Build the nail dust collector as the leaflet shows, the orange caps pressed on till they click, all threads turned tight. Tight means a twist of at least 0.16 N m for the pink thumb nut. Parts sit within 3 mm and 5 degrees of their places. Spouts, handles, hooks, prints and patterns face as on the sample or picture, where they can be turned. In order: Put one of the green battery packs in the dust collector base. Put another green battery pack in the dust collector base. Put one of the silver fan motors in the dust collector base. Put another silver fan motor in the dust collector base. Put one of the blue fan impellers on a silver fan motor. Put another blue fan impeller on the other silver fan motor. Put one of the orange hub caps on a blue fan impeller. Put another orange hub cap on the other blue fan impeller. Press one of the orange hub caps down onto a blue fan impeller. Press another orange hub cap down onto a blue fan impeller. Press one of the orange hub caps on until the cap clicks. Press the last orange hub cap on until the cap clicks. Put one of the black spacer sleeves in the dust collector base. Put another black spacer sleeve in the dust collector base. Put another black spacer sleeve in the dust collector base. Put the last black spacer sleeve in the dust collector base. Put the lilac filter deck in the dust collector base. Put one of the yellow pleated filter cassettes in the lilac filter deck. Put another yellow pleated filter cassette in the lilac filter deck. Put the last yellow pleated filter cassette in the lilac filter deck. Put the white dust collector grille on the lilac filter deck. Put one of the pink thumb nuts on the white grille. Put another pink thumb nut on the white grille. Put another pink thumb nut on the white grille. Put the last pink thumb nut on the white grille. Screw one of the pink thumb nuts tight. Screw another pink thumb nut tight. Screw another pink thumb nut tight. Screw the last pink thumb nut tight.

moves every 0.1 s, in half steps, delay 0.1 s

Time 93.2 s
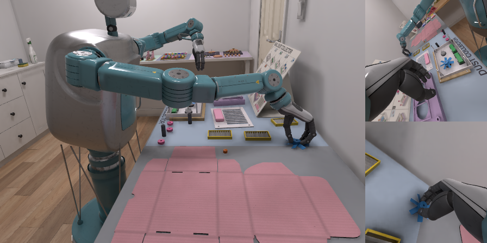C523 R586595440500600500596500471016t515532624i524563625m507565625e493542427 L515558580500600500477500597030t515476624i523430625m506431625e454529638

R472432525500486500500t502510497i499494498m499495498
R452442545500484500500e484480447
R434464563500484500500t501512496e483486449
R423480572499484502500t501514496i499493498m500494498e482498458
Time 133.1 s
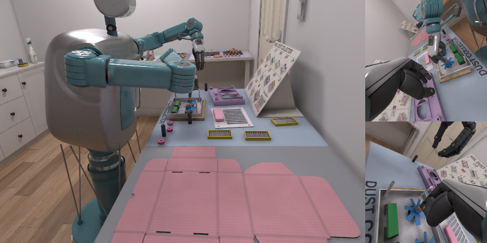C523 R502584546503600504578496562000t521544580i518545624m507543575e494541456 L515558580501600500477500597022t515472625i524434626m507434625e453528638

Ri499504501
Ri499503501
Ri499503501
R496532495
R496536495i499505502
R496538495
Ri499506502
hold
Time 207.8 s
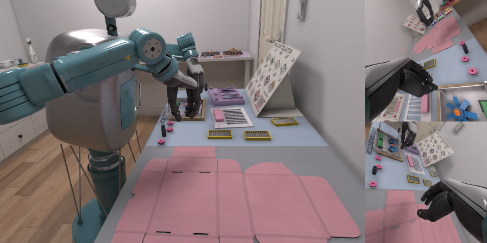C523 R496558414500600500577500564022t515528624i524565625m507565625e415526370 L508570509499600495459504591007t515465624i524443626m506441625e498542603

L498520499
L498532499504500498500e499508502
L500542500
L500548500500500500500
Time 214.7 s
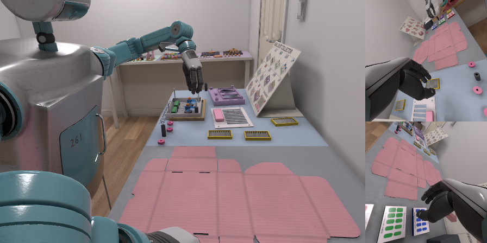C523 R491570294500600500563500578028t515525624i524568625m507569625e408528265 L504558476500600500458500591026t515474625i523433626m506432626e437527535

B500450500
B500457500
B500463500
B500469500
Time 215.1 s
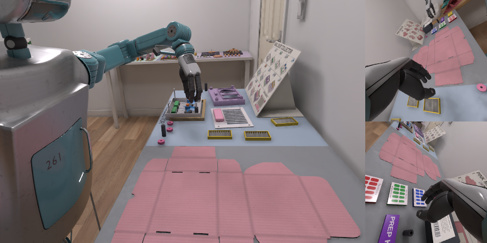C523 R489571272500600500563500578028t515525624i524568625m507569625e406528243 L501558453500600500458500591026t515474625i523433626m506432626e435527512

B500477500
B500484500
B500492500
hold
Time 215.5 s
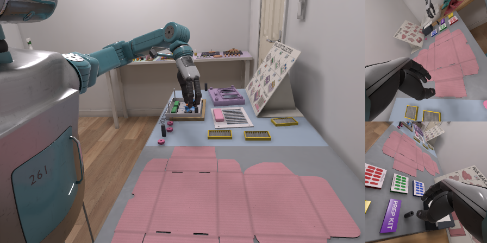C523 R488570261500600500563500578028t515525624i524568625m507569625e405528232 L500558442500600500458500591026t515474625i523433626m506432626e434527501

hold
R498524503
R498550503
R499556502
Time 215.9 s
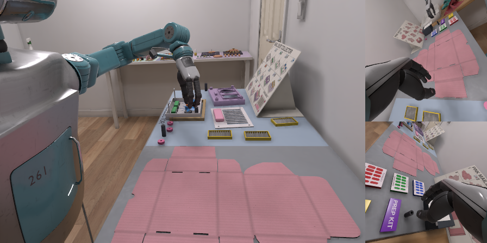C523 R488572261500600500563500578028t515525624i524568625m507569625e404528231 L500558442500600500458500591026t515474625i523433626m506432626e434527501

R499544502
R499524502
hold
R500502500
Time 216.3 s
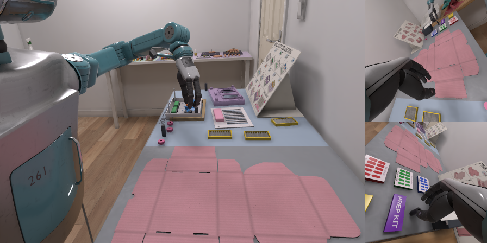C523 R487581261500600500562500578028t515525624i524568625m507569625e404529231 L500558442500600500458500591026t515474625i523433626m506432626e434527501

hold
hold
hold
R499516494
R499532490
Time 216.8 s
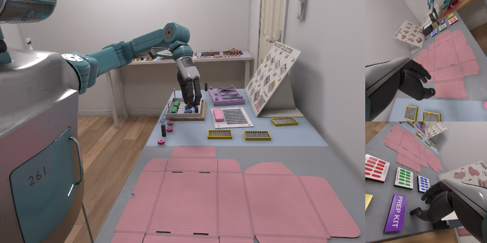C523 R487582261500600500562500578028t515525624i524568625m507569625e404529231 L500558442500600500458500591026t515474625i523433626m506432626e434527501

R501538491
R500532496t500503500i500497500m500497500
R500520500t500505500i500495500m500495500
R500508500t500505500i500495500m500495500
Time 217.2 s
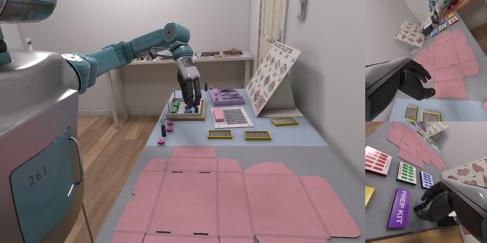C523 R487589259500600500563500578025t515527624i524567625m507567625e405530231 L500558442500600500458500591026t515474625i523433626m506432626e434527501

R500502500t500504500i500495500m500494500
Rt500504500i500495500m500494500
Ri500495500m500494500
Rt500504500i500495500m500494500
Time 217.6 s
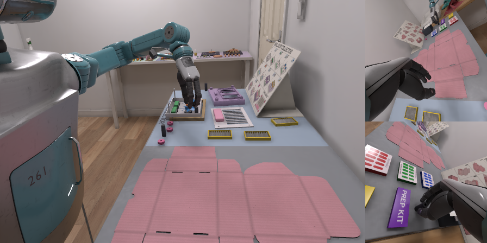C523 R487589260500600500563500578013t515532624i524560626m507560626e405530231 L500558442500600500458500591026t515474625i523433626m506432626e434527501

Rt500504500i500495500m500494500
Rt500499500i500494500m500500499
Rt500503499i500498499m500498498
R500486500t500508498i499498499m500496498
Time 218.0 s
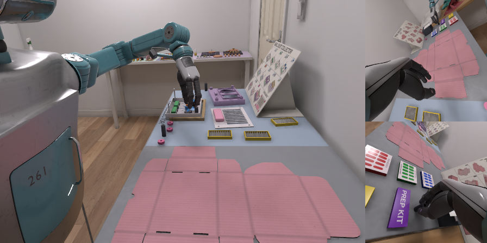C523 R487589260500600500563500578010t515532625i524555626m507557626e405530231 L500558442500600500458500591026t515474625i523433626m506432626e434527501

R500460500500498500500t501507498i499500499m500497499
R499442516500496500500
R498438541500494500500i500498499
R497450569500494500500
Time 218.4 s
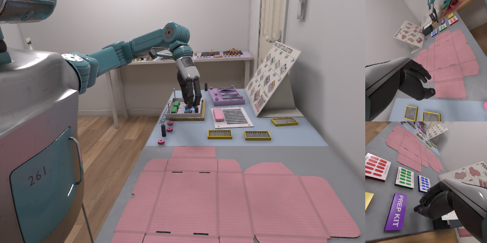C523 R487581262500600500561500579008t516534624i524557626m507557625e404529231 L500558442500600500458500591026t515474625i523433626m506432626e434527501

R495470594502494501500
R495484606502494501500
R495490608500494500500i499497499
R494490610500494500500
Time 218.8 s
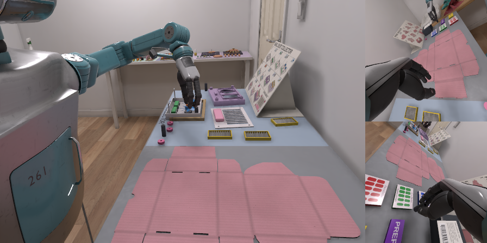C523 R486575282500600500557500582008t516534624i524557625m507557625e408530231 L500558442500600500458500591026t515474625i523433626m506432626e434527501

R494490610500492500500t500506499m499497499e560506507
R495488608502492501500m499496499e571504512
R495488608502494501500t501507498
R495492608500494500500
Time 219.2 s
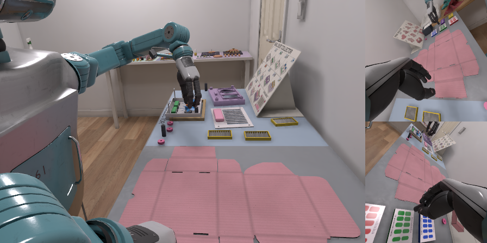C523 R485572305500600499553501585008t515534624i524557625m506556626e421531233 L500558442500600500458500591026t515474625i523433626m506432626e434527501

R494490610501494498500i499496499
R492488609503494499500
R495488608502494501500t500504499i499497499m500498499
R495490608500492500500e599494565
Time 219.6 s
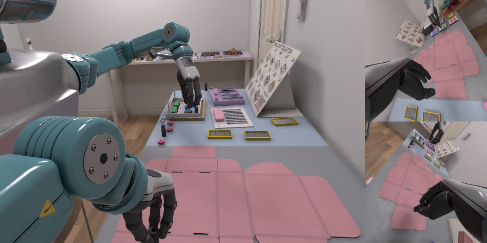C523 R484570328500600500549500587007t516534624i524557626m506556626e441533240 L500558442500600500458500591026t515474625i523433626m506432626e434527501

R494490610500492500500e594490572
R494490607501494498500t500505499e588490582
R495490608503494499500e579492588
R495488608502492501500
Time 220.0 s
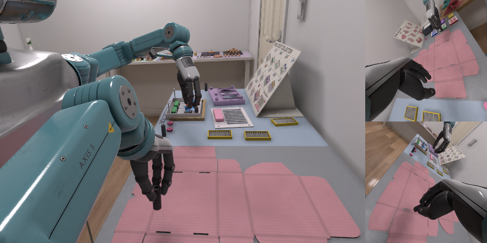C523 R482568351500600499545501590008t515533624i524556625m506556626e461532256 L500558442500600500458500591026t515474625i523433626m506432626e434527501

R492488609500492500500
R492490609501492498500
R495490608501492498500
R496490607501494498500t501506498
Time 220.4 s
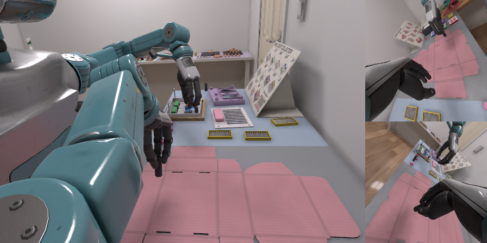C523 R481566374500600499539501592008t515533624i524556625m506556626e475529277 L500558442500600500458500591026t515474625i523433626m506432626e434527501

R494490603502494501500t501507498i499496499m500497499
R495492587502494501500e514486582
R496494562
R498496537501498498500
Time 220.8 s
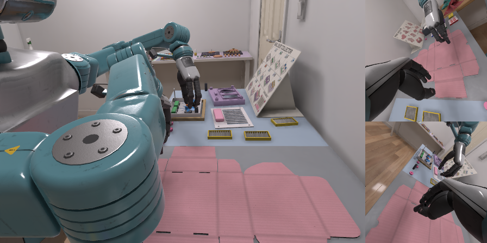C523 R480564394499600499535501594007t515534624i524557626m506556626e481527298 L500558442500600500458500591026t515474625i523433626m506432626e434527501

R499498516501498498500t500505499i499497499
Rt500504499m500498499
Ri500497499
hold
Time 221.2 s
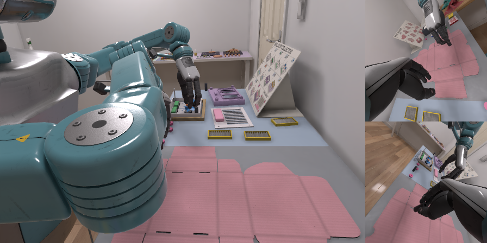C523 R480563397500600499534501594008t515533624i523557626m506556626e481526303 L500558442500600500458500591026t515474625i523433626m506432626e434527501

hold
hold
R501500498
hold
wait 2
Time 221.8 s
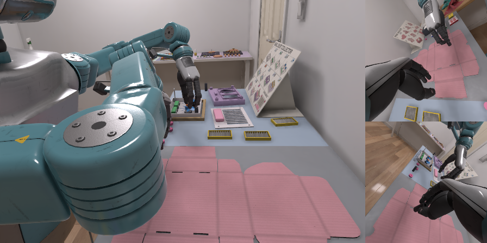C523 R480563397500600500534500594008t515533624i524556626m506556626e481526303 L500558442500600500458500591026t515474625i523433626m506432626e434527501

B500501500
B499507500
R500500500 B498517500
B496527500
B495535500
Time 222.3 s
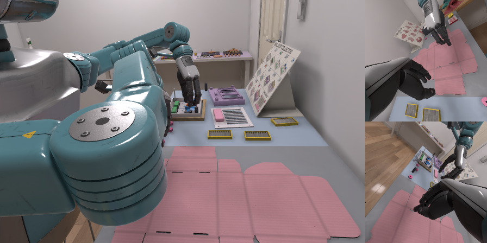C523 R480563402500600500534500594008t515533624i524556626m506556626e481526306 L500558447500600500458500591026t515474625i523433626m506432626e434527504

B495542500
B494548500
B493554500
B492559501
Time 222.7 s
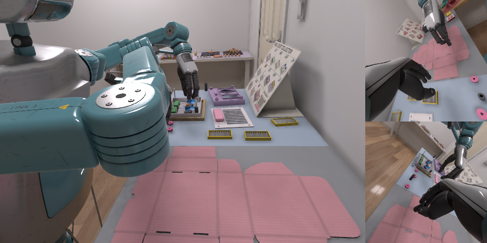C523 R480563422500600500534500594008t515533624i524556626m506556626e481526324 L500558466500600500458500591026t515474625i523433626m506432626e433527522

B492563501
B492565500
B491567500
B491567500
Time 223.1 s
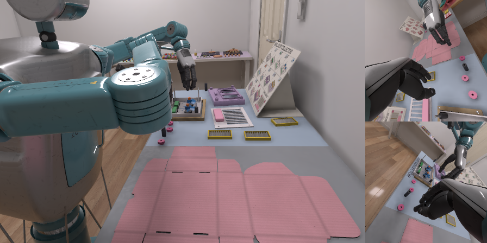C523 R479563451500600500534500594008t515533624i524556626m506556626e480526352 L499558495500600500458500591026t515474625i523433626m506432626e432527550

Rt501505499 B492566500
B492564500
R501500498 B492561500
B492557500
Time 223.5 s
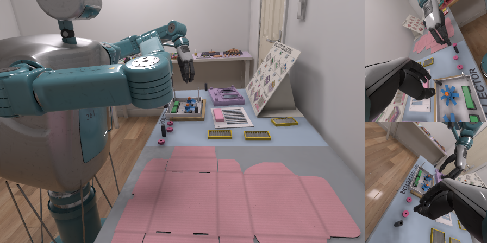C523 R478564480500600500534500594008t515533625i524556626m506556626e480526382 L498558525500600500458500591026t515474625i523433626m506432626e432527580

B493551501
B494545501
B496538500
B497530500
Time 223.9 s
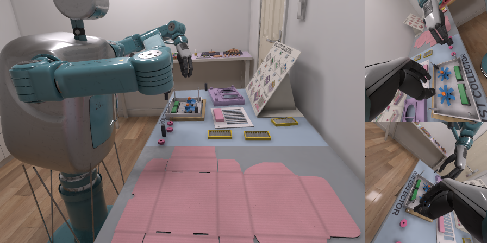C523 R478563503500600499534500594008t515533625i524556626m506556626e479526406 L497558548500600500458500591026t515474625i523433626m506432626e431527604

B497521500
B498513500
hold
hold
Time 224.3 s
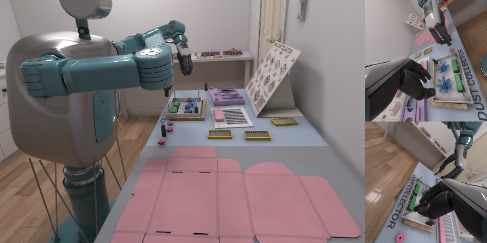C523 R477563511500600499534500594008t515533625i524556626m506556626e479526416 L497558556500600500458500591026t515474625i523433626m506432626e431527614

hold
hold
hold
hold
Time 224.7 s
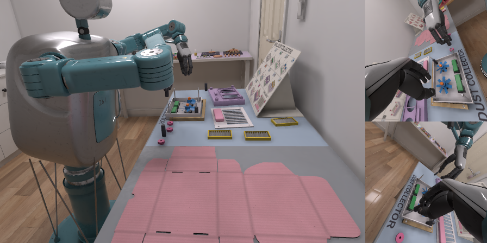C523 R477563511500600500534500594008t515533625i524556626m506556626e479526416 L497558556500600500458500591026t515474625i523433626m506432626e431527614

R500502500
R502512501
R503520502
R503516502
hold
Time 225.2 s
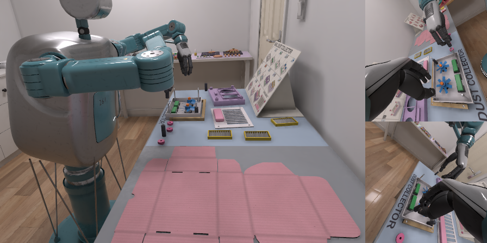C523 R478566511500600500534500594008t515533625i524556626m506556626e479527416 L497558556500600500458500591026t515474625i523433626m506432626e431527614

hold
hold
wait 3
R498506499503502495500
R497510498504502490500
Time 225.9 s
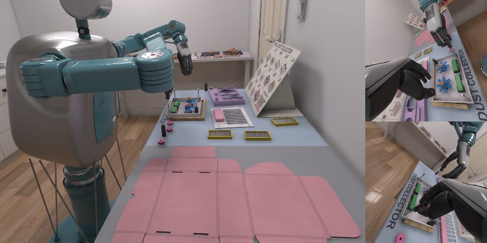C523 R478566511500600500534500594008t515533625i524556626m506556626e479528417 L497558556500600500458500591026t515474625i523433626m506432626e431527614

R497512498
R500512500
hold
R500504500
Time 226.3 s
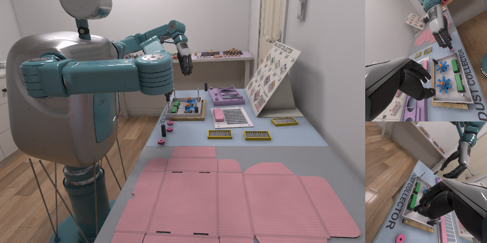C523 R478569511504600501535497594008t515533625i524556626m506556626e479529416 L497558556500600500458500591026t515474625i523433626m506432626e431527614

hold
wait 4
R500510500
R499522502498500499500
R500534500
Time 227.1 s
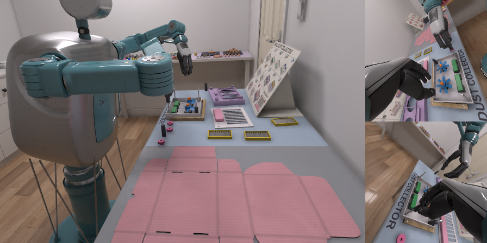C523 R478571511504600501535498594008t515533625i524556626m506556626e479530416 L497558556500600500458500591026t515474625i523433626m506432626e431527614

R500540500
R500546500
R500548500
R500544500
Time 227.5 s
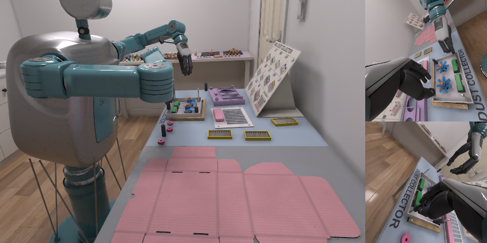C523 R478579511505600500535498594008t515533625i524556626m506556626e479535416 L497558556500600500458500591026t515474625i523433626m506432626e431527614

R500538500
R500530500
R500522500
R498512499
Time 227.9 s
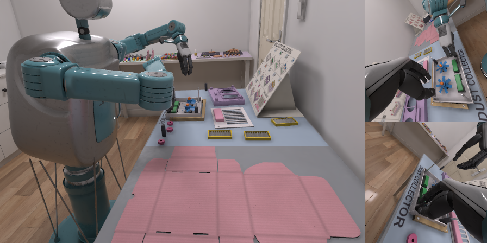C523 R478587511505600501535498594008t515533625i524556626m506556626e478540416 L497558556500600500458500591026t515474625i523433626m506432626e431527614

hold
R500502500t502506498
hold
hold
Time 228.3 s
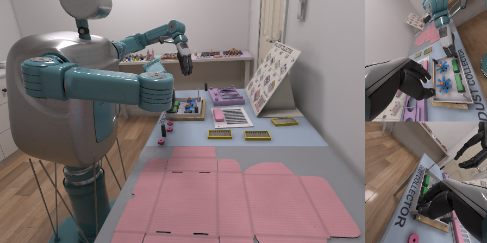C523 R478588511505600501535498594007t516534624i524556626m506556626e478541415 L497558556500600500458500591026t515474625i523433626m506432626e431527614

R500500500t501503499i499498499m500499499
Rt499500500i500499500m500500501
Rt500499500i500501500m500501500
Rt500498500i500502500m500502500
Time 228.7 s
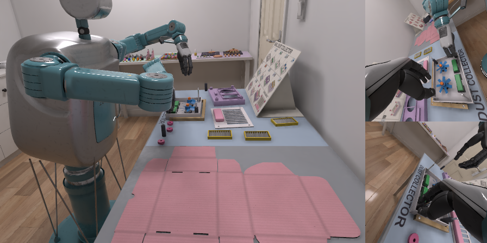C523 R478588511505600500535498594009t516533624i524557626m506557626e478541415 L497558556500600500458500591026t515474625i523433626m506432626e431527614

R500500500t500498500i500503500m500503500
Rt500497500i500503500m500503500
Rt500493500i500509500m500510500
Rt500495500m500508499
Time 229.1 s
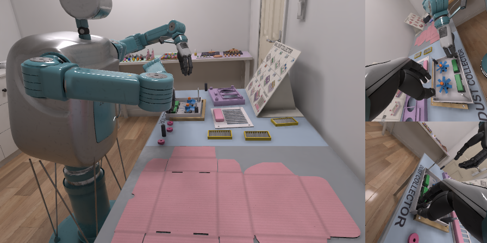C523 R478588511505600500535498594015t515530624i524560626m506560626e478541415 L497558556500600500458500591026t515474625i523433626m506432626e431527614

Rt500498500
hold
R500482500e503482499
R500456500e504466500 Lm500501500
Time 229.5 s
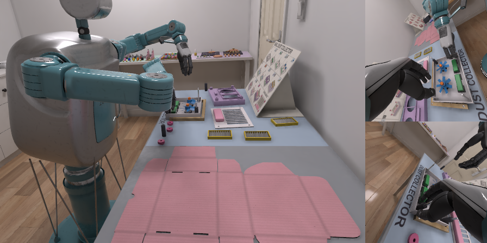C523 R478587511505600500535498594026t515526624i524567626m506567625e478541415 L497558556500600500458500591026t515474625i523433626m506432626e431527614

R499426497e505452496 L496504483500502500500t500502500i500498500m500499500
R500408488e503444492 L489510458500506500500
R501416461500502500500 L481516429500510500500
R502444426 L475522408500512500500
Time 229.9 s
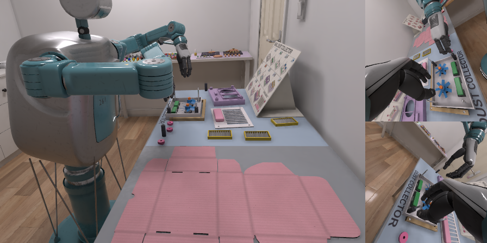C523 R478571509505600501535498594026t515526624i524567626m506567625e479532415 L496560550500600500460500592028t515475625i523431626m506432626e432527614

R503470402501502503500 L473524397500512500500
R502484392501502503500 L473524393500512500500
R501492390499502502500 L472524395500514500500
R502494388499502502500 L472524395500514500500
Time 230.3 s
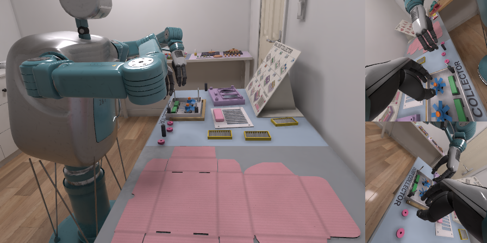C523 R478565489504600501536497593026t515526624i524567626m506567625e475529396 L490565528500600500469500595029t515475625i523431626m506431626e444533610

R502494388498502503500e442498394 L472524395498514499500
R502494388498502503500e432496398 L470524394498514499500e585528438
R503492391499502502500e423500404 L470524394500514500500
R503492391499502502500e415502410 L472524395500514500500
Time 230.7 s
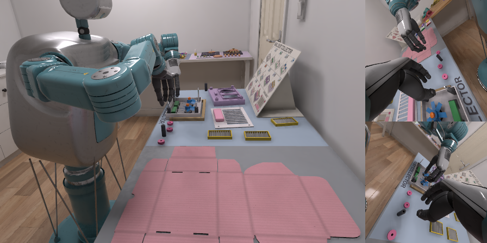C523 R479564465503600501538498593026t515526624i524567626m506567625e463529374 L484570506500600500479500598029t515475625i523431626m506431626e462540599

R503492391499502502500 L472524395499514502500
R502492388499504502500 L472524395497514501500
R502492388 L473524397498512499500
R502494388499502502500 L474522403500512500500
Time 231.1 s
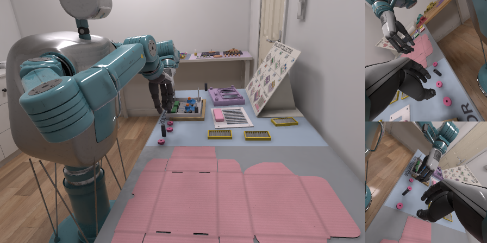C523 R479562441502600501540498592026t515526624i524567626m506567625e443530356 L478575483500600500489500599029t515475625i523431626m506431626e478546579

R503494391499502502500 L480524423500510500500
R503492391499502502500 L488528452498506499500
R503492391499502502500 L494524480
R503492391499504502500 L497512493
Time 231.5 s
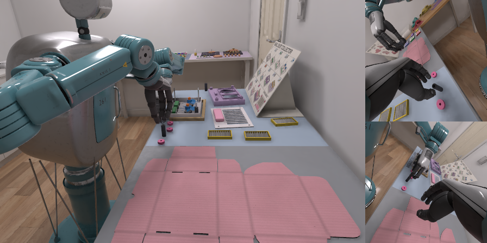C523 R480560418502600501541499591026t515526624i524567626m506567625e423530347 L475581469500600500495500600029t515475625i523431626m506431626e485550563

R502492392
R502494397498502503500 L500500500500502500500
R503494414
R502496437
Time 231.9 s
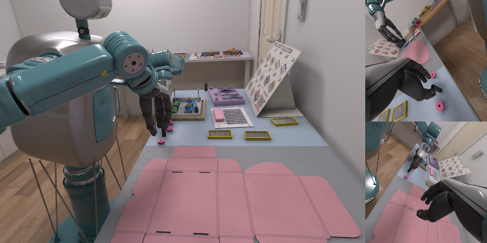C523 R480559396500600501543499590026t515526624i524567626m506567625e410528345 L474582469500600500496500600029t515475625i523431626m506431626e485552562

R502498463
hold
R501500498500502500500
hold
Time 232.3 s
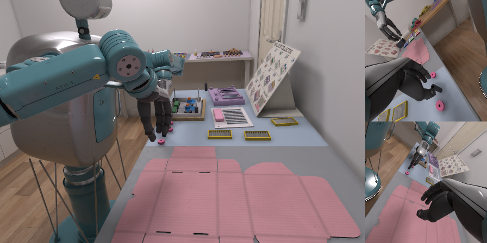C523 R480558389500600500543500590026t515526624i524567626m506567625e407528345 L475582469500600500496500600029t515475625i523431626m506431626e485551562

hold
hold
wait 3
L503516499
L504534498
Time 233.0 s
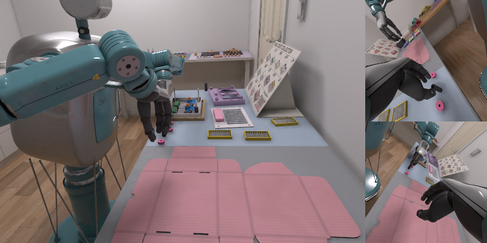C523 R480558389500600500544500590026t515526624i524567626m506567625e407528345 L475582469500600500496500600029t515475625i523431626m506431626e485551562

L503538499
L502532501t500496500i500504500m500503500
L502520501t500494500i500506500m500506500
Lt500494500i500506500
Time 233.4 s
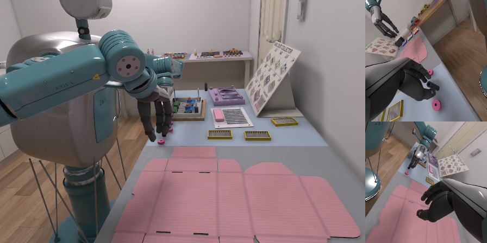C523 R480558389500600500544500590026t515526624i524567626m506567625e407528345 L475588469500600500496500600028t515475625i523432626m506432626e483555563

L500502500t500495500i500507500m500506500
Lt500495500i500507500m500506500
Lt500495500i500507500m500506500
Lt500495500i500507500m500506500
